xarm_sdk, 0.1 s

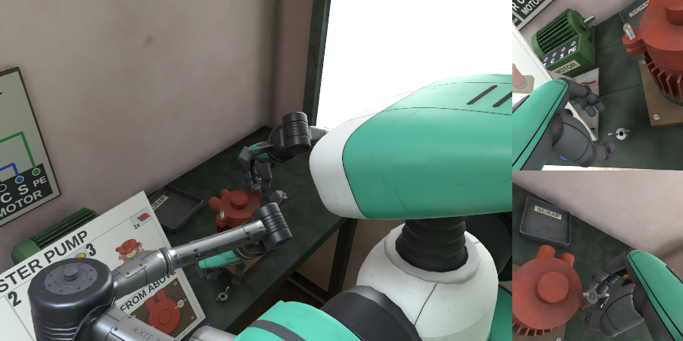R 504 -158 941, 0 0 -100, 98 -18 0, 27, tips 15 19 124, 24 61 126, 6 61 125, -10 40 66, -22 39 60. L 410 30 864, 1 -1 -100, -89 -45 -1, 45, tips 15 -17 124, 24 -76 126, 6 -77 125, -10 -40 66, -21 -39 60. Base. Camera -48 386 1584, 57 -55 -61, -69 -72 2
right.set_servo_cartesian([504.2, -158.3, 941.3, -180.0, 0.0, 79.6])
right.set_gripper_position(236)
right.move_thumb(15.0, 19.4, 124.4)
right.move_index(23.9, 60.9, 126.0)
right.move_middle(5.9, 61.2, 125.3)
right.move_ring(-10.1, 40.1, 66.4)
right.move_little(-21.7, 39.4, 60.0)
left.set_servo_cartesian([410.0, 29.9, 864.2, -179.7, -0.6, -63.4])
left.set_gripper_position(394)
left.move_thumb(14.8, -17.1, 124.4)
left.move_index(23.7, -76.5, 125.8)
left.move_middle(6.2, -76.7, 125.4)
left.move_ring(-10.2, -40.4, 66.0)
left.move_little(-21.2, -39.3, 59.6)
base.move(0.0, 0.0, 0.0)

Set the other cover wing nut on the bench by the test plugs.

right.set_servo_cartesian([504.1, -155.6, 939.8, -179.9, 0.1, 79.8])
right.set_gripper_position(172)
right.move_thumb(15.0, 26.4, 123.4)
right.move_index(22.9, 55.9, 124.0)
right.move_middle(5.9, 59.2, 124.3)
right.move_ring(-10.1, 40.1, 64.4)
right.move_little(-20.7, 39.4, 59.0)
left.set_servo_cartesian([409.7, 29.5, 864.4, -179.6, -0.6, -63.4])
left.set_gripper_position(397)
left.move_thumb(14.6, -17.1, 124.4)
left.move_index(23.7, -76.4, 125.8)
left.move_middle(6.2, -76.6, 125.3)
left.move_little(-21.6, -39.9, 59.3)
